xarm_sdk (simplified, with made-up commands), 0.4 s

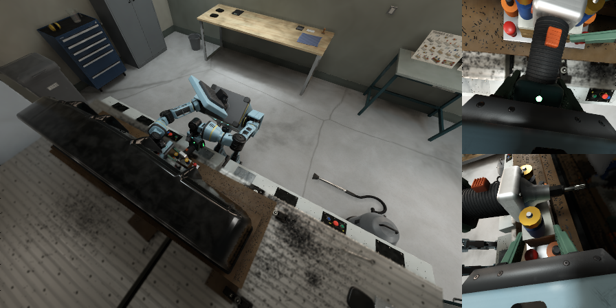R 617 -114 309, 1 78 -62, 100 -1 0, 56. L 493 -41 342, 31 -4 -95, -13 -99 0, 70. Base. Camera 936 524 1383, -44 -24 -87, -49 87 1
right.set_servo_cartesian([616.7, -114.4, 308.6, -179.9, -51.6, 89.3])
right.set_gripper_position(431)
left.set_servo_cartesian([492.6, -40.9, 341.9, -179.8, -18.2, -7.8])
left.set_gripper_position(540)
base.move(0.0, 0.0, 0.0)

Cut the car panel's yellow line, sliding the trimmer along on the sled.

right.set_servo_cartesian([617.9, -135.9, 307.7, -179.8, -51.4, 89.2])
right.set_gripper_position(124)
left.set_servo_cartesian([498.9, -58.5, 342.9, -179.8, -18.4, -8.0])
left.set_gripper_position(464)
base.move(0.0, -0.1, 0.0)
